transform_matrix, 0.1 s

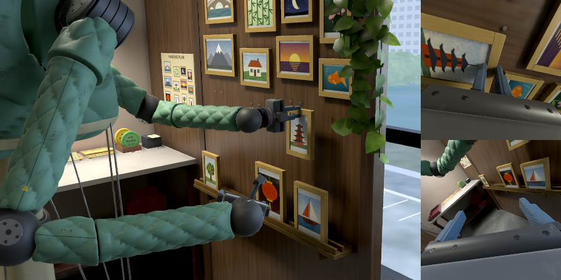R 369 -406 306, 63 76 -16, 71 -64 -30, 110. L 807 -208 470, 99 -12 0, 0 0 100, 18. Base. Camera -428 -1338 765, 58 78 -23, 79 -61 -5
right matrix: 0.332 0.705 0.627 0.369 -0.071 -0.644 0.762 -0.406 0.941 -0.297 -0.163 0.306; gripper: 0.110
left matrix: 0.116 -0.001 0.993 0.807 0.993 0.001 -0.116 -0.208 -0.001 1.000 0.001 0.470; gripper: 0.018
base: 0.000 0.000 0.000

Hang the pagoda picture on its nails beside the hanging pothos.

right matrix: 0.331 0.705 0.627 0.369 -0.071 -0.644 0.762 -0.406 0.941 -0.296 -0.163 0.307
left matrix: 0.117 0.000 0.993 0.808 0.993 0.002 -0.117 -0.264 -0.002 1.000 0.001 0.474; gripper: 0.000
